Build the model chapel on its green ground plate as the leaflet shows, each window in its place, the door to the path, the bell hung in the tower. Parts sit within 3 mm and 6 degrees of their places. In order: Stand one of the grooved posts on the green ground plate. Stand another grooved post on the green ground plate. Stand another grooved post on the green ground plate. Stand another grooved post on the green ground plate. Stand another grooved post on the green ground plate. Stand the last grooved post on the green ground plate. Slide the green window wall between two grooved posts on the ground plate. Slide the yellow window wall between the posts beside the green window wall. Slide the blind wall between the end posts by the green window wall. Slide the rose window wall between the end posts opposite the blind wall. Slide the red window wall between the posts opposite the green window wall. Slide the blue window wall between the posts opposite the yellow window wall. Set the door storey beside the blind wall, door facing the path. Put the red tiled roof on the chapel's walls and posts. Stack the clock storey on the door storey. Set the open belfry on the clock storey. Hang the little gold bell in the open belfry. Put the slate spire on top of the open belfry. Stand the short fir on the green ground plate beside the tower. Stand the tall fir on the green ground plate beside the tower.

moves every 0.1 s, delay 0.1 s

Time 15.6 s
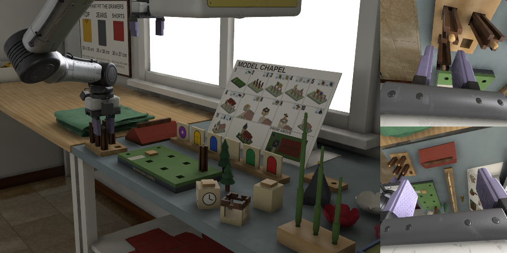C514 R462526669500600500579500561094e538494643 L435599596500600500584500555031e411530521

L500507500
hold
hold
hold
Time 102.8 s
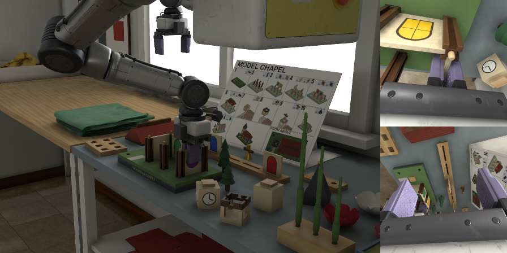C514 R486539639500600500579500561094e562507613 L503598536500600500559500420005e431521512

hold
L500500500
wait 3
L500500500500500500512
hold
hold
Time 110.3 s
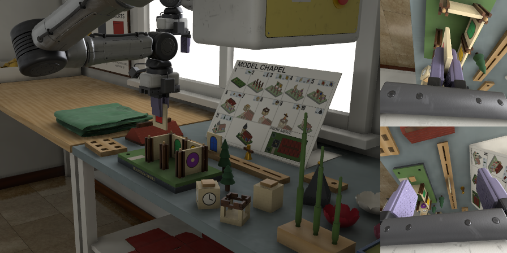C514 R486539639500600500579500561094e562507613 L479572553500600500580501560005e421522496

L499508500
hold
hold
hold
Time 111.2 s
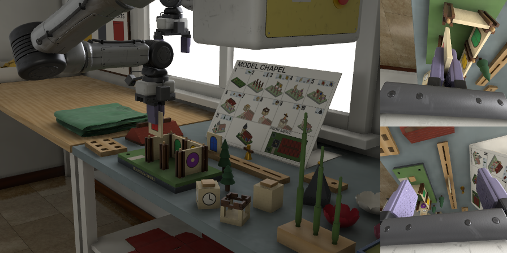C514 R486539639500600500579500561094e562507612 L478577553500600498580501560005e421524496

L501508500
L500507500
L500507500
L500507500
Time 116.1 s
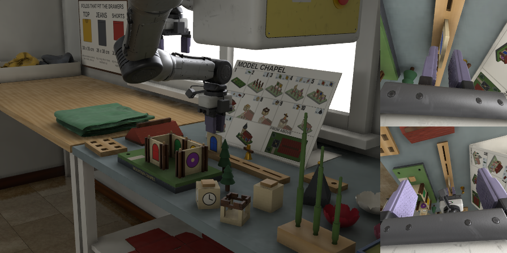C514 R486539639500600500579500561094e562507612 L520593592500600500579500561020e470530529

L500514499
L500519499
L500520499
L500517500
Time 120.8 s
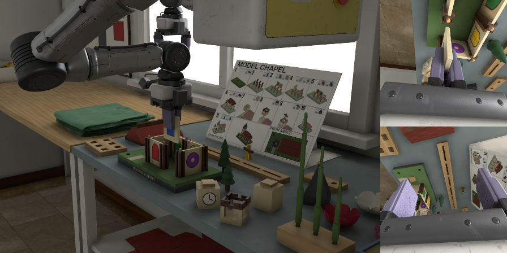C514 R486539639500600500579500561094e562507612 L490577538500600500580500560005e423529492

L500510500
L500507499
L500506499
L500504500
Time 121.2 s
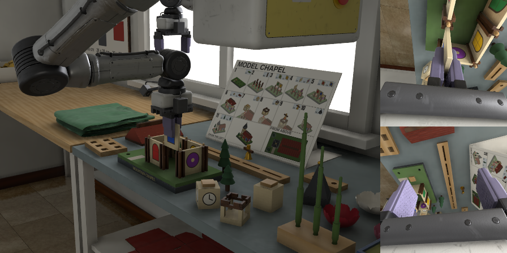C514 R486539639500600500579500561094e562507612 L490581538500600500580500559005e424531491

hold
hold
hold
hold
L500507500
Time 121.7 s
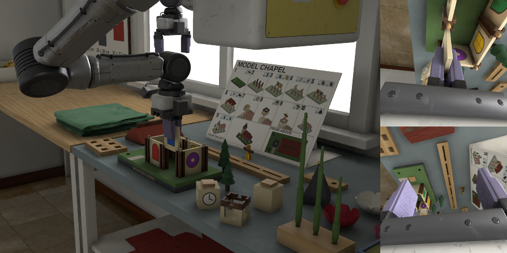C514 R486539639500600500579500561094e562507612 L490582538500600500580500559005e424531491

L500515500e502503500
L500521500
L500524500
L500524500
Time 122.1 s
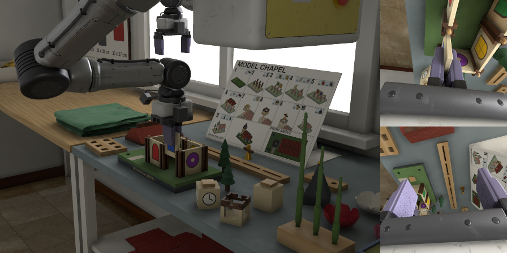C514 R486539639500600500579500561094e562507613 L490589538500600500580500560005e425533490

L500522499
L500516500
L500510500
L500504500
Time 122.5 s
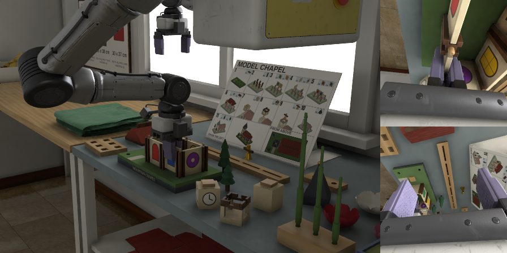C514 R486539639500600500579500561094e562507613 L490597538500600500580500560005e427536488

L500501500
hold
hold
L500501500500500500512
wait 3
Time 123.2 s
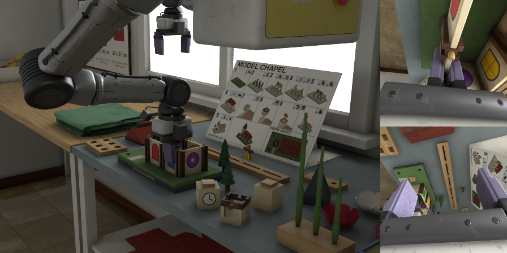C514 R486539639500600500579500561094e562507613 L490598538500600500580500560008e427536488

hold
hold
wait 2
L500489500500500500540
L501478500500501500540
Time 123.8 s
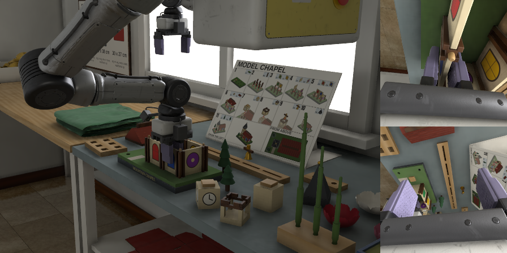C514 R486539639500600500579500561094e562507613 L490598538500600500580500560017e427536488

L504467498500505500540e493485509
L509464493500512500540
L519477487500522500535
L527494482499531500500
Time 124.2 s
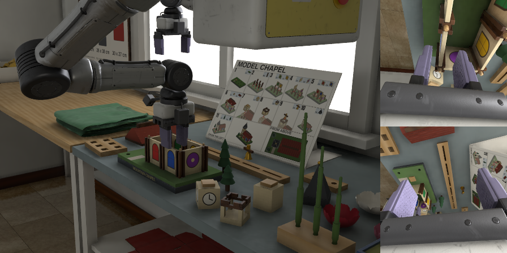C514 R486539639500600500579500561094e562507612 L493584536500600500587500549044e425531493

L530502481499535500500
L526503483500535500500e510497519
L523502484500535500500e510495521
L522502485500535500500e511495521
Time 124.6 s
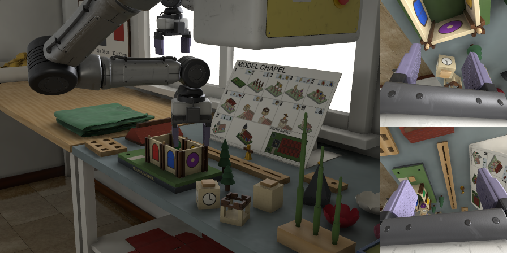C514 R486539639500600500579500561094e562507612 L503584529500600500600500507065e428530498

L522502486500535500500e513495521
L521502486500535500500e514494521
L520502486499534500500e515494521
L520502487499535500500e517494522
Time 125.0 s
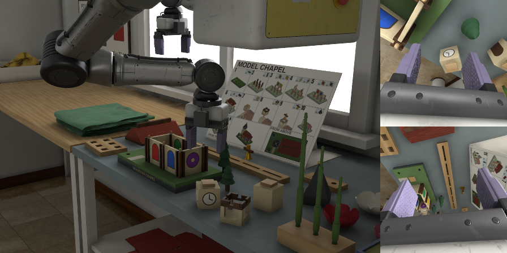C514 R486539639500600500579500561094e562507612 L513585523500600501589501455065e433528508

L521502487500535500500e518494522
L520502487500535500500e520493523
L520502486499535500500e522493523
L520503486499535500500e524493522
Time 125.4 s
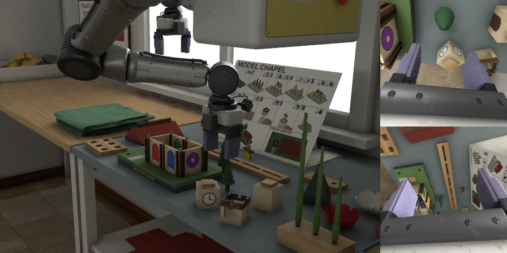C514 R486539639500600500579500561094e562507612 L522586516499600500549501413065e444525520

L521502486500535499500e526492522
L522502486500534499500
L523502485500535500500
L523503484500535500500e528509508
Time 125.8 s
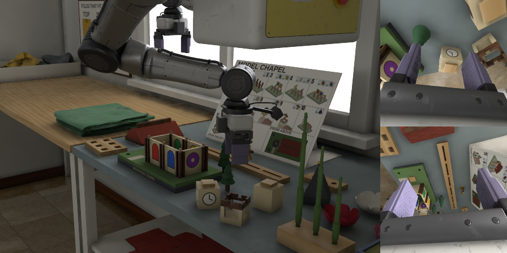C514 R486539639500600500579500561094e562507612 L530587511500600500505500400065e452522527

L525503483500534500500e523524495
L526504481499534500500e523531488
L526508483500531500500e523530487
L522514486500526500500e520528485
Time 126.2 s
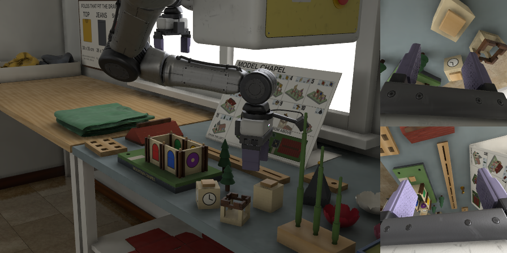C514 R486539639500600500579500561094e562507612 L542589503500600500450500414065e466533526

L513515491500516500500e511522486
L504513496500506500500e502514488
L500508500e499507493
L500503500500500500500e499503497
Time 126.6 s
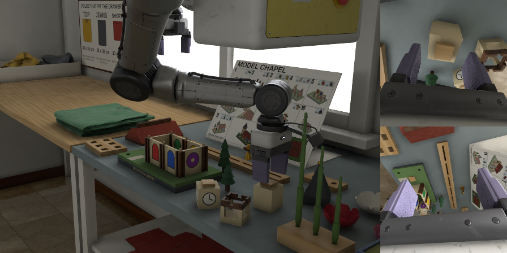C514 R486539639500600500579500561094e562507612 L547595500500600500434500425065e469540521

hold
hold
L500499500500486500500e493518479
L500499501500473500500
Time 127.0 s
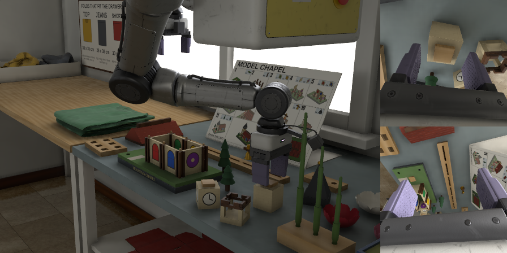C514 R486539639500600500579500561094e562507612 L547595500500600500435500424065e468543517

L499500498500468500500
L500499500500467500500
L500499501500467500500e498516479
L500500500500467500500
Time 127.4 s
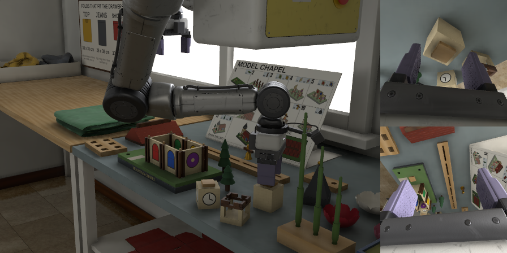C514 R486539639500600500579500561094e562507612 L547595500500600500478500403065e466551507

L500500499501467500500
L500500499500468500500e501514477
L500499500500468500500
L500499501500468500500
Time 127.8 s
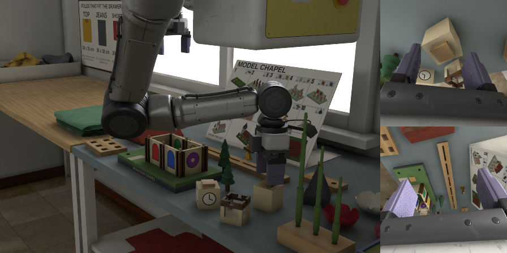C514 R486539639500600500579500561094e562507612 L547595500500600500526500403065e466557497

L500500500500467500500
L500500499500469501500
L500501499500475501500
L500503500501483500500
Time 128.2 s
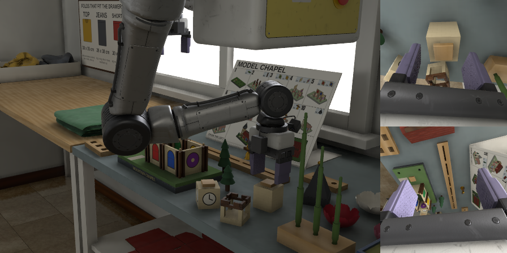C514 R486539639500600500579500561094e562507612 L547595500500600499567500426065e468563486

L500503501501492500500
L500501500500498500500
hold
L500500500
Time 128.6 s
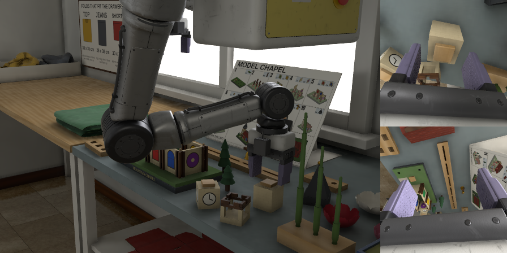C514 R486539639500600500579500561094e562507612 L547595500500600500575500434065e468564484

L499501500
L499507500
L500513500
L500517500
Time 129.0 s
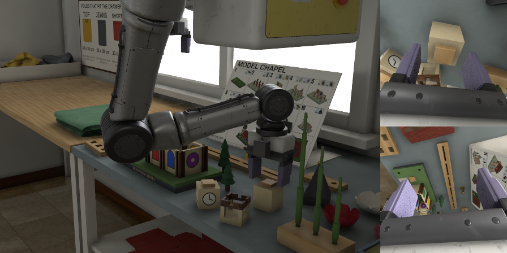C514 R486539639500600500579500561094e562507612 L547597500500600500575500434065e468564484

L500519500e498499499
L500516500
L500511500
L500506500
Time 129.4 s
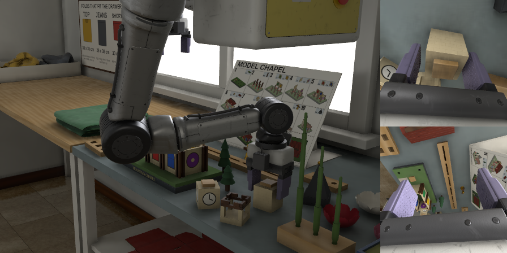C514 R486539639500600500579500561094e562507612 L547605500500600500575500433065e467564483

L500502500
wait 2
L500500500500500500460
L500500500500500500460
L500500500500500500460
hold
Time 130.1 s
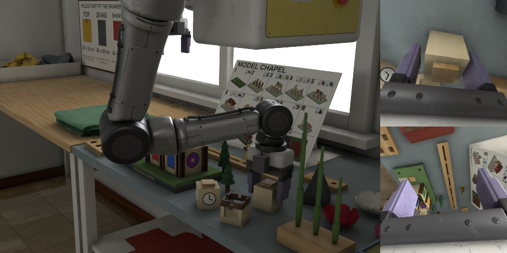C514 R486539639500600500579500561094e562507612 L547605500500600500575500433065e467564482

hold
L500500500500500500460
L500500500500500500490
L500500500500500500490
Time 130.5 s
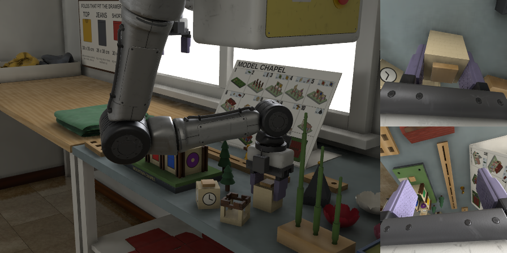C514 R486539639500600500579500561094e562507612 L547605500500600500575500433049e467564482

L500500500500500500490
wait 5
L500490500
L500479501
L498467505500498500500
L496458511500495500500
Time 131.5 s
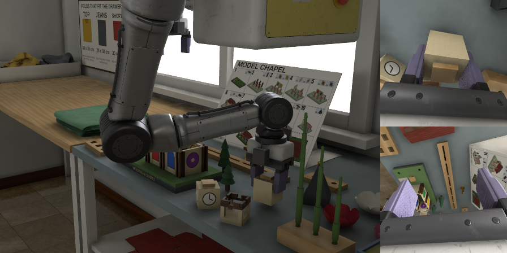C514 R486539639500600500579500561094e562507612 L547597501500600500575500434049e468563484

L490458523500491500500e497491523
L484464533500488500500e487480539
L479474543500485501500e478470546
L477482548500484500500e475464544
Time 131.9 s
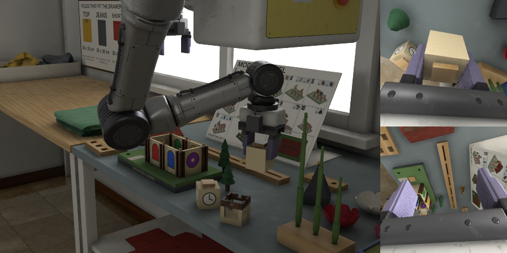C514 R486539639500600500579500561094e562507613 L540582514500600500585500448049e463556498

L476486549500483500500e472461540
L475486548500481500500e473459536
L473486548500480500500e475463526
L470487546500480500500e479476512
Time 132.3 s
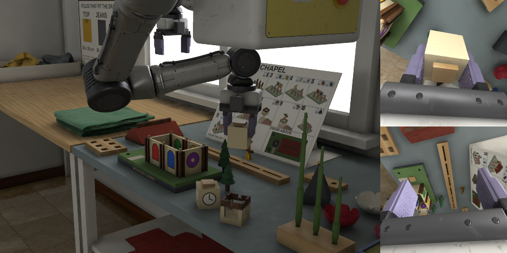C514 R486539639500600500579500561094e562507612 L529576535500600500596500473049e451539512

L467487542500479500500e481485501
L464487540500479500500e482488498
L461486538501479500500
L458487535501479500500
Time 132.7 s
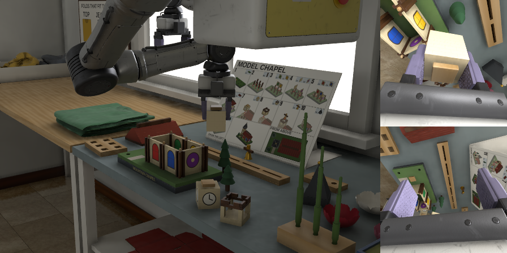C514 R486539639500600500579500561094e562507612 L514570552500600500600500504049e443533512

L456487531500479501500
L454488529500480501500
L452490528500481500500
L452495526500482500500
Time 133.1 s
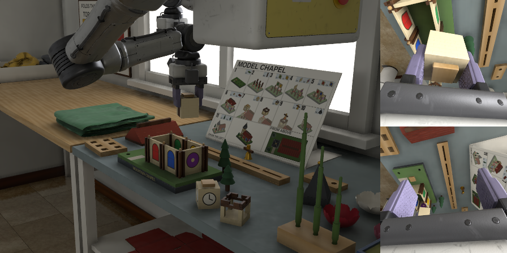C514 R486539639500600500579500561094e562507612 L494565565500600499594500534049e436529509

L454507524500483500500
L457521522501485501500e491498492
L467535517501487501500
L477545512500489500500
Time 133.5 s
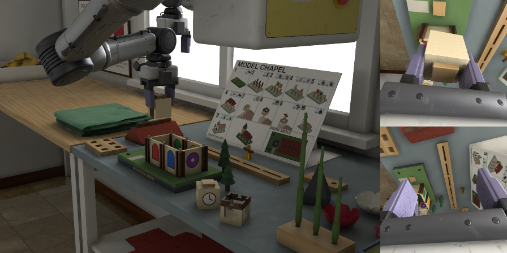C514 R486539639500600500579500561094e562507612 L478571574500600500585500553049e432528507

L489546506500493500500
L496541502e513519494
L500530501
L501519500
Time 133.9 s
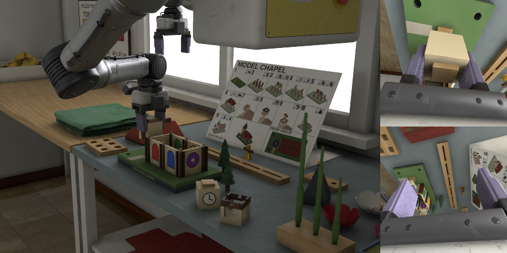C514 R486539639500600500579500561094e562507612 L473590576500600499580500560049e437536503

L501509500
hold
hold
hold
hold
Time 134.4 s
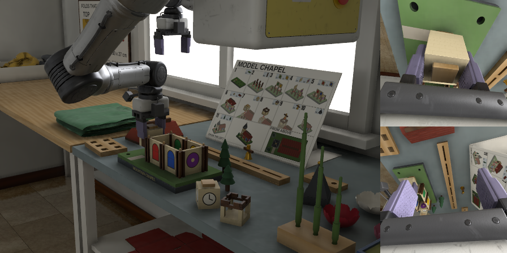C514 R486539639500600500579500561094e562507612 L473592576500600500580500560049e438536503

L501503500
L501506499
L501508499
L500508500
L500507500
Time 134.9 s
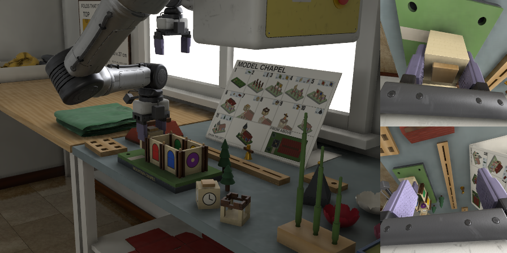C514 R486539639500600500579500561094e562507612 L473595576500600500580500560049e439538503

L500506500
L500505500
L500505500
L500505500
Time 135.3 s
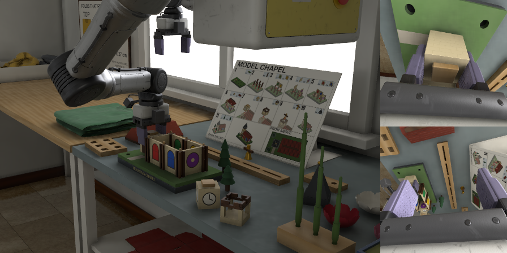C514 R486539639500600500579500561094e562507612 L473597576500600499580500560049e439538503

L500505500
L500502500
hold
hold
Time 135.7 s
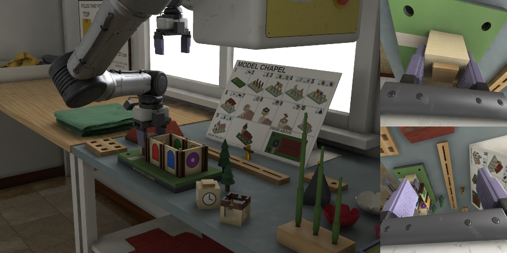C514 R486539639500600500579500561094e562507612 L473599576500600500580500560049e440539503

L500501500500500500513
hold
hold
hold
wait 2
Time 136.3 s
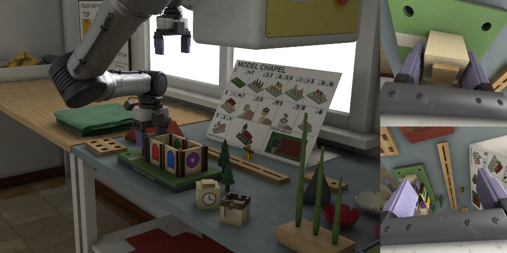C514 R486539639500600500579500561094e562507612 L473599576500600500580500560062e440539503

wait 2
R500498500 L500498500
R500494500e500494500 L500493500e499492501
R500487500e500486500 L500486500e499485501
R500480501e500480500 L499480501e500480500
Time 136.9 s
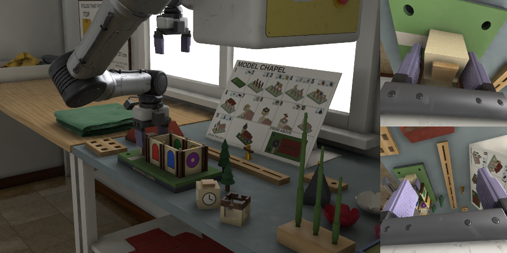C514 R486537639500600500579500561094e562504613 L473597576500600500580500560062e439536503

R500475500e500477500 L500476500e499478500
R500474500e499477500 L500474500e499477500
R500476500e500477500 L500475500e499478500
R500478500e500478500 L500478500e500479500
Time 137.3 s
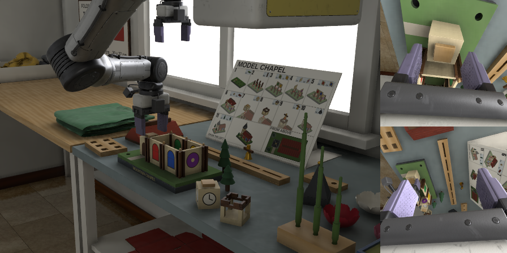C514 R486527639500600500579500561094e562496613 L473588576500600500580500560062e439528503

R500479500e500479500 L500480500e500479500
R500480500e500480500 L500480500e500479500
R500481500e500480500 L500480500e500479500
R500479500e500479500 L500479500e500479500
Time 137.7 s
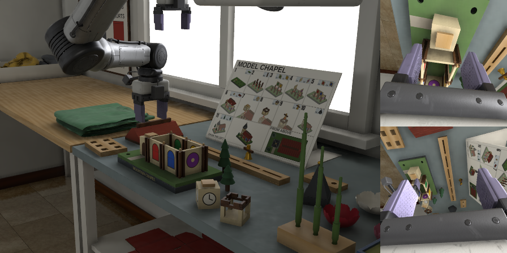C514 R486518639500600500579500561094e562487613 L473578576500600500580500560062e439519503

R500479500e500479500 L500480500e500479500
R500480500e500479500 L500480500e500479500
R500480500e500480500 L500480500e501479500
R500483500e500481499 L500483500e502480500
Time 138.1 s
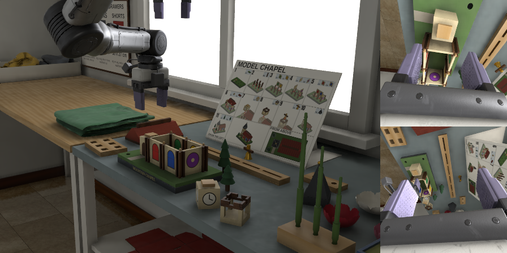C514 R486508639500600500579500561094e562476613 L473568576500600500580500560062e439508503

R500489500e500485499 L501489500e502485500
hold
L500499499
hold
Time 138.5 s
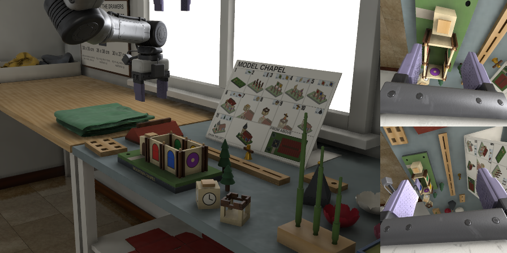C514 R486504639500600500579500561094e562472612 L474565576500600500580500560062e440504503

R500498500
hold
B501500500
B506500500
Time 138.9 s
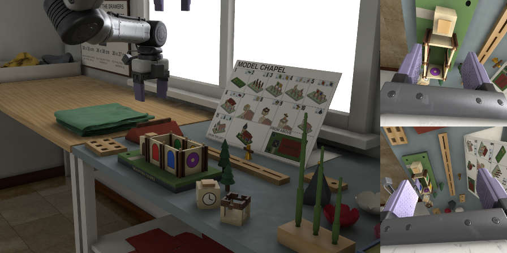C514 R486504639500600500579500561094e562472613 L473564576500600500580500560062e439504503

B516500500
B528500500
R498498502 B538500500
B547500500
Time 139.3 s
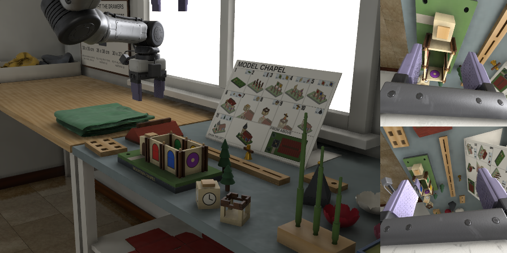C514 R481504646500600500579500561094e556472621 L468565582500600500580500560062e433504511

B555500501
B560500501
B565500500
B567500500
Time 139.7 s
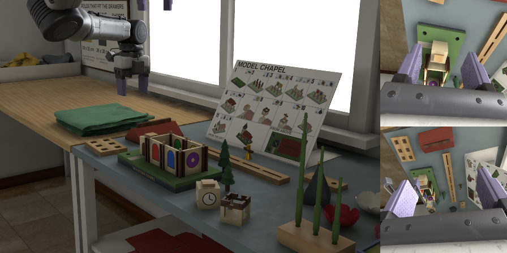C514 R466504665500600500579500561094e540472641 L453564601500600500580500560062e417504531

B568500500
B566500501
B563500501
B559500500
